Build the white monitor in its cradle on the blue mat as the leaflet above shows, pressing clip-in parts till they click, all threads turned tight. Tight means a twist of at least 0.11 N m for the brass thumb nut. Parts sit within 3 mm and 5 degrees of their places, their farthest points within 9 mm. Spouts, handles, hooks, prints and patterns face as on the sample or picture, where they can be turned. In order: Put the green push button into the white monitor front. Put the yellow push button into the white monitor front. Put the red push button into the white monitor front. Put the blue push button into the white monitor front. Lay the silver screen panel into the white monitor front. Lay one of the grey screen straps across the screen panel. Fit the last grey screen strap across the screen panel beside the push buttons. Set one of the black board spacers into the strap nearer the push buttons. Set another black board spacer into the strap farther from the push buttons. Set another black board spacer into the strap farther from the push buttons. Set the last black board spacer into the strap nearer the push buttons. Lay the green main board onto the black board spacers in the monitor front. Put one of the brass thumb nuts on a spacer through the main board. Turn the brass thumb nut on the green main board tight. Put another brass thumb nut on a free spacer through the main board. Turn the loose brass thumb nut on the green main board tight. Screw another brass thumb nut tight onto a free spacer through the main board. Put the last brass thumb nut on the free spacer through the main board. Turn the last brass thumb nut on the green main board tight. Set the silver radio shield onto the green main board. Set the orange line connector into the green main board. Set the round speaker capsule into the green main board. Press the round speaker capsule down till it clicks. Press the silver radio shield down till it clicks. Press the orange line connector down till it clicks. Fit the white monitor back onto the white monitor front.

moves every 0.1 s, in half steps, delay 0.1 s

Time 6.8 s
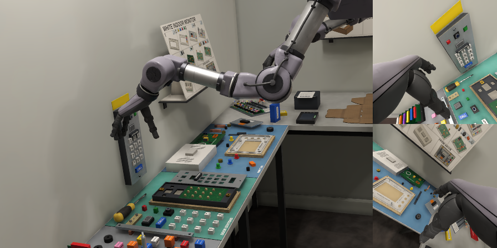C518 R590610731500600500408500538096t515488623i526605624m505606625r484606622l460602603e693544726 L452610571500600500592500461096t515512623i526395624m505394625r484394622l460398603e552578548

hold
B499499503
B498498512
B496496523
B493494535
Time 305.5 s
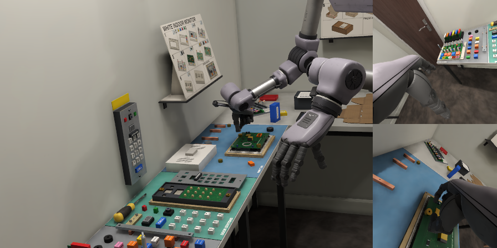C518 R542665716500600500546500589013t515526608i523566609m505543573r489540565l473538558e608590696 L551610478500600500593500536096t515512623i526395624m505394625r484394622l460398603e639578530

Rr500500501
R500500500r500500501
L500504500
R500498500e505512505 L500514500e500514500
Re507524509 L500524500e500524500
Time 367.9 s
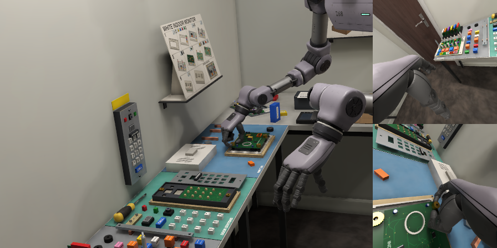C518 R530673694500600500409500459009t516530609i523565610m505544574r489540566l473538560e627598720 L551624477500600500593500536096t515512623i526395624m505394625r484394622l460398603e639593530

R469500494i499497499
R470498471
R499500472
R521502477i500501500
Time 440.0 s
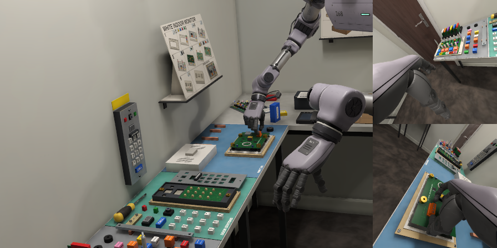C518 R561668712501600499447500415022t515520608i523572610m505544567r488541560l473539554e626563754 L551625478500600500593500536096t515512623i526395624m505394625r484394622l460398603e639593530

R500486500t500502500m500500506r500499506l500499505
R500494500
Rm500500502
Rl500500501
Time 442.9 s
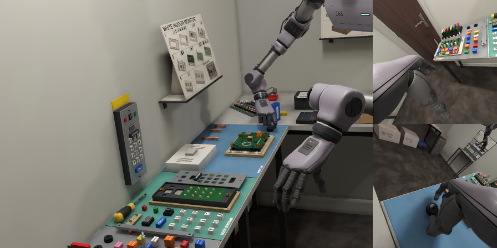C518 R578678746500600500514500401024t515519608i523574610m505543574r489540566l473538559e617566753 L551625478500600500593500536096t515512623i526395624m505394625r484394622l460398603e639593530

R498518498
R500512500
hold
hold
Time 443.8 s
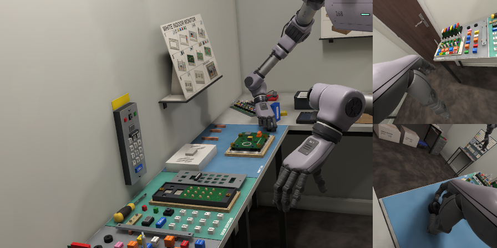C518 R578680746500600500514500401017t515524608i523569610m505543574r489540566l473538559e617569751 L551625478500600500593500536096t515512623i526395624m505394625r484394622l460398603e639593530

Ri500495500
Rt500498499i500498499
Rt501503498i500495497m500500498r500500499l500500499
Rt501508497i499492496m500500497r500500497l500500497
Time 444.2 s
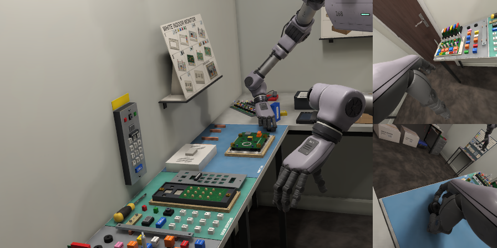C518 R578680746500600500514500401016t515523608i523566609m505543574r489540565l473538559e617569751 L551625478500600500593500536096t515512623i526395624m505394625r484394622l460398603e639593530

R500490500t501510497i499491496m500500497
R500474500500502500500t501511497i499489496m500500497r500500497
R496460497500506500500t501511497m500500497r500500497l500500498
R488454485500512500500m500500497l500500498
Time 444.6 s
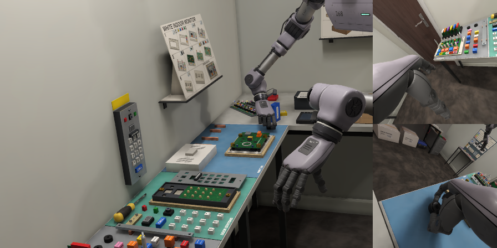C518 R578676746500600500512500401014t515525608i523565609m505544569r489540561l473538556e616562755 L551625478500600500593500536096t515512623i526395624m505394625r484394622l460398603e639593530

R480460468500520500500m500500497r500500497l500500498
R472472451500528500500m500500497r500501497l500501498
R465482442500532500500
R462484438498536500500m500500497r500501498l500501498
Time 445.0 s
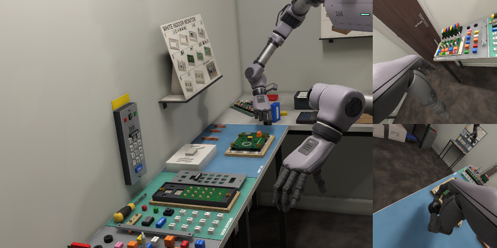C518 R572669736500600501494501400014t514526608i523565610m505544566r488541558l473539553e613552759 L551625478500600500593500536096t515512623i526395624m505394625r484394622l460398603e639593530

R462484438498538500500
R463486440500538500500
R468488447500534500500m500501499r500501499l500501499
R473490457500528500500
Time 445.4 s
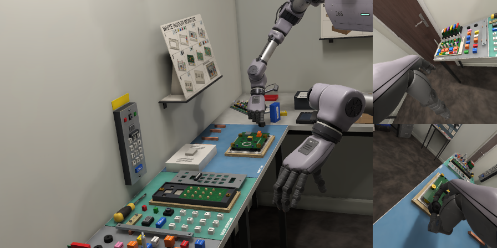C518 R565666724500600501467501406014t514526608i523565610m505544563r488541557l472539552e613550760 L551625478500600500593500536096t515512623i526395624m505394625r484394622l460398603e639593530

R478492468500520500500
R482494470500518502500
R482494468500520502500
R482494470498520500500
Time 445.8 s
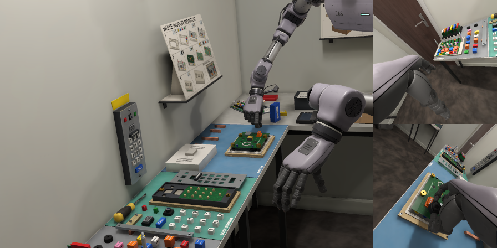C518 R561664717500600501453501412014t514526608i523565610m505545563r488542556l472540551e618554759 L551625478500600500593500536096t515512623i526395624m505394625r484394622l460398603e639593530

R480492470498520500500
R480492470500518502500
R477492462500522502500
R470490449500532500500
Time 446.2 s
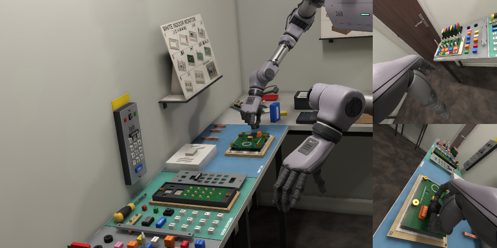C518 R556663710500600500441500419014t514526608i523565610m505545563r488542556l472540551e625561755 L551625478500600500593500536096t515512623i526395624m505394625r484394622l460398603e639593530

R463486442500538500500
R460484438500538502500
R463488444502536502500
R466492448502532500500
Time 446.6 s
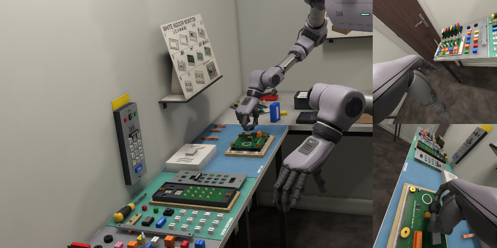C518 R548660697500600500421500439014t514526608i523565610m505545563r488542556l472540551e635579742 L551625478500600500593500536096t515512623i526395624m505394625r484394622l460398603e639593531

R473502459500526500500
R480514470500520502500
R490528481500512502500t503511496i499488494r500501500
R495540489500506500500
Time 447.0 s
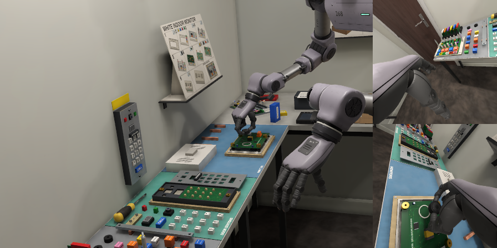C518 R544662690500600500413500451014t515526608i523565610m505545563r488542556l472540551e638591728 L551625478500600500593500536096t515512623i526395624m505394625r484394622l460398603e639593531

R498542496
R498536500
R500526502
R500512500
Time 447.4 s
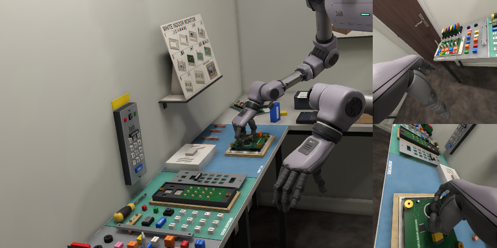C518 R544670690500600500412500452014t515526608i523565610m505545563r488543556l472540551e638595722 L551625478500600500593500536096t515512623i526395624m505394625r484394622l460398603e639593530

R500504500
hold
hold
R502502500
R504504500
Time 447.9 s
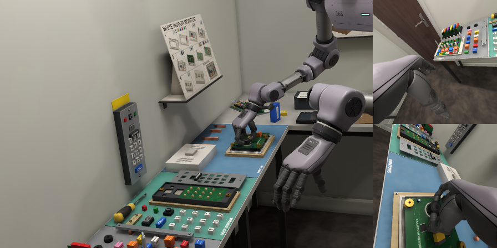C518 R544671690500600500412500452014t515526608i523565610m505545563r488543556l472540551e638595722 L551625478500600500593500536096t515512623i526395624m505394625r484394622l460398603e639593530

R504506500
R502508502
R500506500
R500504500
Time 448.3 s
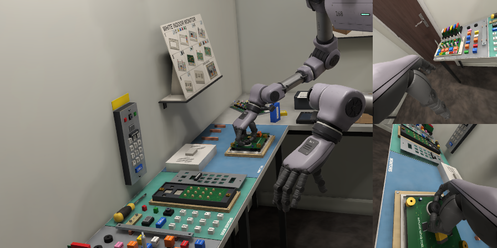C518 R544672690500600500412500452014t515526608i523565609m505545563r488543556l472540551e638595721 L551625478500600500593500536096t515512623i526395624m505394625r484394622l460398603e639593530

hold
hold
R502504502
hold
R502506502
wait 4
R502506502502502500500t501505499i500494498
Rt500500501i500499500
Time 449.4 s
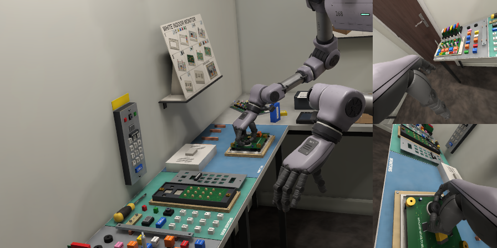C518 R544672690500600500412500452014t516526608i523565609m505545563r488543556l472540551e638595721 L551625478500600500593500536096t515512623i526395624m505394625r484394622l460398603e639593530

R502506502500502500500t500499500i500501500
hold
R502504502t500498500i500501500
R502502500i500501501
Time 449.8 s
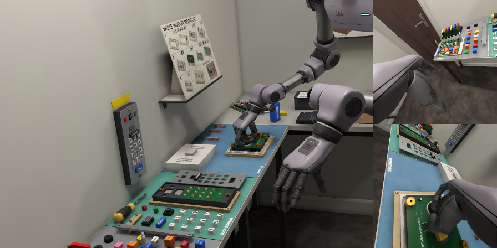C518 R544672690499600500412499453016t515525607i523567609m505545563r488543556l472540551e638595721 L551625478500600500593500536096t515512623i526395624m505394625r484394622l460398603e639593530

R502494500t500494501i500505501
R502482500500498500500t500494501i501506501
R500468502t500497500m500500501r500500501l500500501
R500460500t500501500m500499505r500498505l500499504
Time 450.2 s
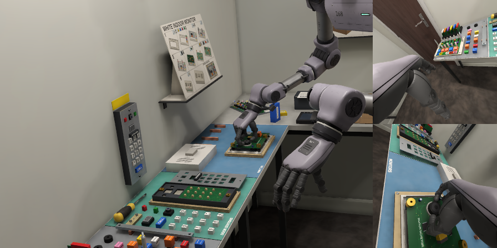C518 R545670690500600500412500452024t515519608i523572610m505545563r488543556l472540551e639594723 L551625478500600500593500536096t515512623i526395624m505394625r484394622l460398603e639593530

R500464500m500500506r500499505l501498505
R500476500m500500506r500499505l500498506
R498488500m500500506r500499505
Rm500499505
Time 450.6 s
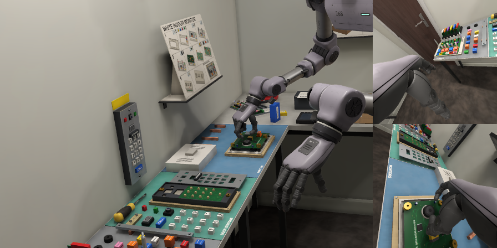C518 R544663690500600500412500452023t515520608i523573610m505544570r488541562l473538558e639591727 L551625478500600500593500536096t515512623i526395624m505394625r484394622l460398603e639593530

Rr500499503l500500501
hold
hold
Rt513507503i501507503m500501506r500500502
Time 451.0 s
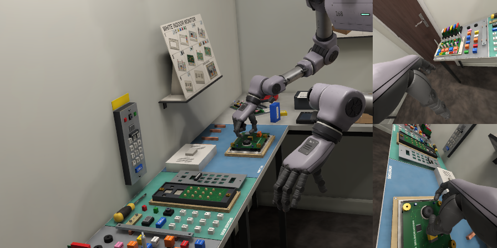C518 R544663690500600500412500452022t515521608i523573610m505543574r489540566l473538559e639591727 L551625478500600500593500536096t515512623i526395624m505394625r484394622l460398603e639593530

Rt536525502i502528508m500510531r500499516l500499506
Rt547545490i505553499m500552551r499525547l499509530
Rt536560474i506557486m500596530r494576547l491546544
Rt505561464i504536484m500593498r492597517l485576525
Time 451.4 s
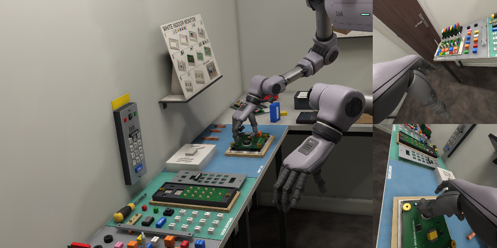C518 R544663690500600500412500452032t567563601i528625611m505594628r487566615l471548592e639591727 L551625478500600500593500536096t515512623i526395624m505394625r484394622l460398603e639593530

Ri502517487r493579483l485569498
Rt490515490i501505495r497528486l492537485
Rt498498503i499491508m500501499r499505495
Rt497485510i496461526m500458518r502477513l500498501
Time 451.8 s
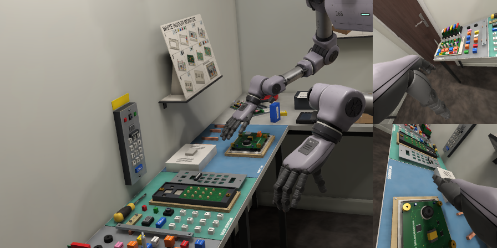C518 R544663690500600500412500452029t560600577i530639602m505648608r481638605l457617591e639591727 L551625478500600500593500536096t515512623i526395624m505394625r484394622l460398603e639593530

Rt488473512i493429528m500412503r507429510l508462513
Rt475462507i492422514m500407467r508407475l515428495
Rt467458496i495448501m500444452r505431449l514432470
Rt476471494m500482465l507462460
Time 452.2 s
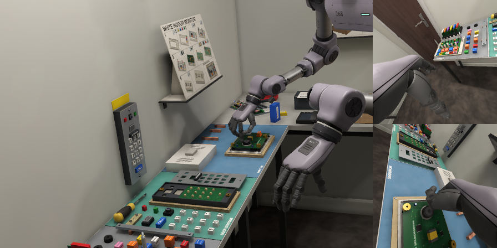C518 R544663690500600500412500452000t536562587i521555627m505547588r489543587l472547588e639591727 L551625478500600500593500536096t515512623i526395624m505394625r484394622l460398603e639593530

Ri500496499
Rt493495493i500502501m500499495r500500495
R500500500500502500500t492495494i500504502l500500495
R502500500500508500500t492495495
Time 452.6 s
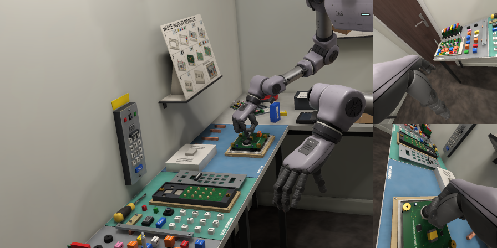C518 R544663690500600500412500453000t530548587i520537620m505544575r489540567l473537562e639591727 L551625478500600500593500536096t515512623i526395624m505394625r484394622l460398603e639593530

R502498500500514504500t493496493i501508503
R502498500501522506500t493495495i501510504l500500499
R502500502499526506500t493496494
R502500502499532508500t493495496i501513506
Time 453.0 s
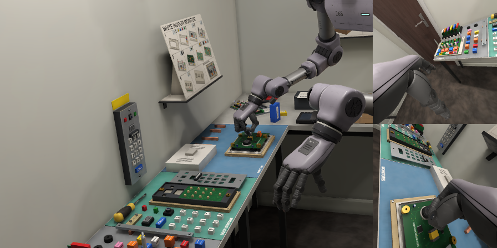C518 R545663690496600500406496466000t530546586i519531617m505544574r489540567l473537560e643593723 L551625478500600500593500536096t515512623i526395624m505394625r484394622l460398603e639593530

R502498502499534508500t494495494i501513506
R502498500499536508500t494494496i501515507
R500500500499536510500t496498497i501509504
R502500500499536510500t498500499i500503502
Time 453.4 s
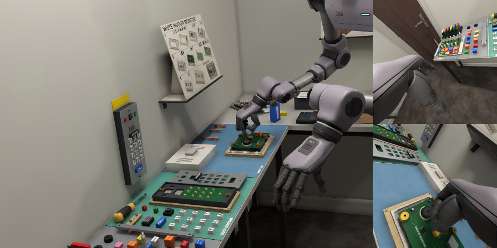C518 R545662690490599501401490492000t524542581i520546623m505544574r489540567l473537560e649596714 L551625478500600500593500536096t515512623i526395624m505394625r484394622l460398603e639593530

R502500500499534508500t498501499
R500500500501530508500i500499500
R500502500501528508500t499501499i500501500
R502508500500520504500t499501499
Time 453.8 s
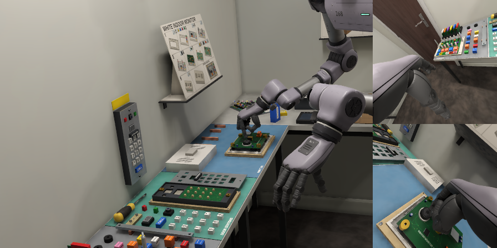C518 R545662690484599503402484515000t522542581i520546624m505544574r489540567l473537560e652598706 L551625478500600500593500536096t515512623i526395624m505394625r484394622l460398603e639593530

R502514502500514502500i500501500
R502518502500508502500
R504520500498504502500t499501500
R504520500
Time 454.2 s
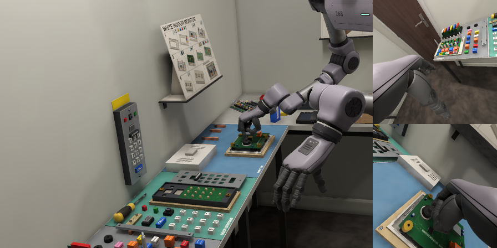C518 R545665690483598504404482522000t521543581i520547624m505544574r489540567l473537560e652599704 L551625478500600500593500536096t515512623i526395624m505394625r484394622l460398603e639593530

R508524499i500504502
R512528499i500504502
R516534498i500503501
Ri500502501
